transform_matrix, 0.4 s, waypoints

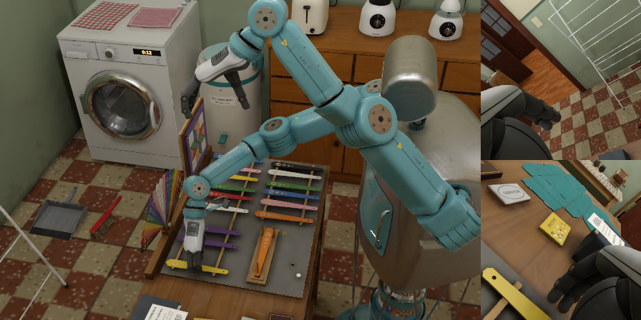R 619 -48 43, -1 4 -100, 32 95 4, 28, tips 15 25 125, 24 68 125, 7 68 126. L 534 51 636, 0 0 -100, -100 0 0, 96, tips 15 12 123, 21 -106 124, 4 -106 125. Base. Camera 574 945 1225, -7 -77 -63, -99 12 -4
right matrix: -0.946 0.323 -0.008 0.619 0.322 0.946 0.044 -0.048 0.021 0.039 -0.999 0.043; gripper: 0.028; thumb: 0.015 0.025 0.125; index: 0.024 0.068 0.125; middle: 0.007 0.068 0.126
left matrix: -0.001 -1.000 0.005 0.534 -1.000 0.001 0.001 0.051 -0.001 -0.005 -1.000 0.636; gripper: 0.096; thumb: 0.015 0.012 0.123; index: 0.021 -0.106 0.124; middle: 0.004 -0.106 0.125
base: 0.000 0.000 0.000

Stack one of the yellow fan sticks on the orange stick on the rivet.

right matrix: -0.944 0.329 -0.004 0.621 0.329 0.943 0.040 -0.050 0.017 0.037 -0.999 0.026; thumb: 0.015 0.027 0.125; index: 0.024 0.067 0.125; middle: 0.007 0.066 0.126
